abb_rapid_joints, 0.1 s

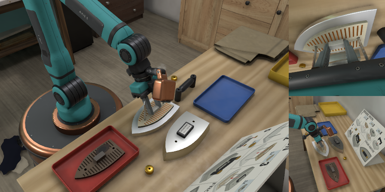R joints -8 -12 126 -1 44 2, 583 68 42, 37 4 -93, -11 99 0, 35. Camera 1006 -390 668, -53 51 -68, 70 71 -1
MoveAbsJ [-7.7,-11.9,125.7,-0.7,44.2,2.1], vmax, fine, tool0;
g_MoveTo 35.3;

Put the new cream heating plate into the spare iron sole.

MoveAbsJ [-7.6,-11.8,125.8,-0.7,44.1,1.9], vmax, fine, tool0;
g_MoveTo 52.3;
